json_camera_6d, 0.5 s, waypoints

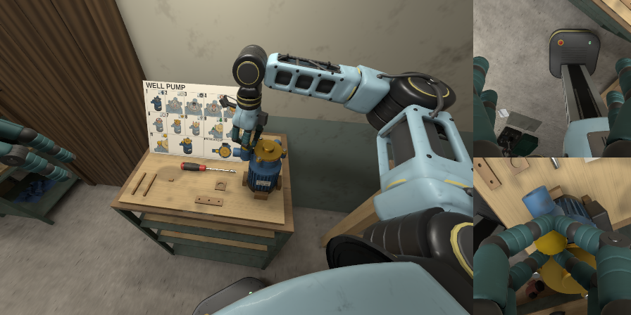R 32 -44 522, 1 66 75, 57 -62 54, 0, tips 20 -4 129, 19 8 130, -19 9 130, -19 -10 130. L -305 30 220, 0 66 75, 91 -31 27, 112, tips 19 66 131, 19 -66 131, -19 -66 131, -19 66 131. Base. Head -24 49. Camera 1391, 0 -66 -75
{"right": {"position": [0.032, -0.044, 0.522], "rotation": [-0.820, -0.424, 0.384, 0.572, -0.619, 0.538], "gripper": 0.000, "thumb": [0.020, -0.004, 0.129], "index": [0.019, 0.008, 0.130], "middle": [-0.019, 0.009, 0.130], "ring": [-0.019, -0.010, 0.130]}, "left": {"position": [-0.305, 0.030, 0.220], "rotation": [-0.411, -0.686, 0.601, 0.912, -0.309, 0.270], "gripper": 0.112, "thumb": [0.019, 0.066, 0.131], "index": [0.019, -0.066, 0.131], "middle": [-0.019, -0.066, 0.131], "ring": [-0.019, 0.066, 0.131]}, "base": [0.000, 0.000, 0.000], "head": [-0.421, 0.850]}

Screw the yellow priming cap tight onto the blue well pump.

{"right": {"position": [0.032, -0.044, 0.521], "rotation": [-0.179, -0.741, 0.648, 0.984, -0.138, 0.114], "gripper": 0.000, "thumb": [0.018, 0.003, 0.125], "index": [0.019, -0.008, 0.122], "middle": [-0.019, -0.009, 0.121], "ring": [-0.019, 0.008, 0.121]}, "left": {"position": [-0.305, 0.030, 0.220], "rotation": [-0.411, -0.686, 0.601, 0.912, -0.310, 0.270], "gripper": 0.112, "thumb": [0.019, 0.066, 0.131], "index": [0.019, -0.066, 0.131], "middle": [-0.019, -0.066, 0.131], "ring": [-0.019, 0.066, 0.131]}, "base": [0.000, 0.000, 0.000], "head": [-0.421, 0.850]}
